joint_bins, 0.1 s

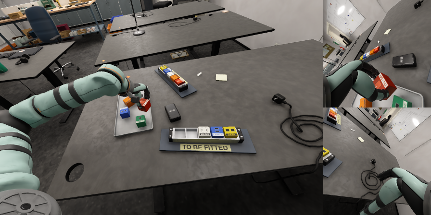R joints 107 94 -84 131 -133 76 -132, 516 -257 179, 0 0 -100, 100 0 0, 81, tips 13 -10 103, 18 89 104, 3 90 105. L joints 43 83 -19 122 84 -84 72, 533 319 123, 0 1 -100, -100 3 0, 36, tips 13 -13 105, 18 -61 105, 3 -61 106. Torso joints 120. Base. Camera 231 40 500, 57 37 -73, 42 -90 -13

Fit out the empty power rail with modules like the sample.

128 128 128 128 128 128 128 255 128 128 128 128 128 128 128 128 128 132 124 126 129 136 131 109 65 128 128 128 128 128 128 128 128 128 128 128 128 128
